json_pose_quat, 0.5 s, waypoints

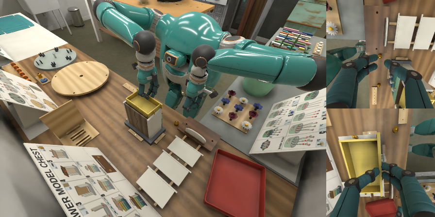R 405 64 203, 0 0 -100, -100 -1 0, 1, tips 0 -10 145, 12 8 147, -12 8 147. L 325 234 187, 1 -1 -100, 100 0 1, 13, tips 0 16 144, 12 -14 146, -12 -14 146. Base. Camera 728 418 668, -50 -42 -76, -66 75 1
{"right": {"position": [0.405, 0.064, 0.203], "rotation": [0.002, -0.710, 0.705, 0.000], "gripper": 0.001, "thumb": [0.000, -0.010, 0.145], "index": [0.012, 0.008, 0.147], "middle": [-0.012, 0.008, 0.147]}, "left": {"position": [0.325, 0.234, 0.187], "rotation": [0.004, 0.706, 0.708, 0.000], "gripper": 0.013, "thumb": [0.000, 0.016, 0.144], "index": [0.012, -0.014, 0.146], "middle": [-0.012, -0.014, 0.146]}, "base": [0.000, 0.000, 0.000]}

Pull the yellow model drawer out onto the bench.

{"right": {"position": [0.404, 0.063, 0.240], "gripper": 0.000, "thumb": [0.000, 0.006, 0.138], "index": [0.012, -0.004, 0.142], "middle": [-0.012, -0.005, 0.141]}, "left": {"gripper": 0.017, "thumb": [0.000, 0.017, 0.145], "index": [0.012, -0.017, 0.146], "middle": [-0.012, -0.017, 0.146]}}
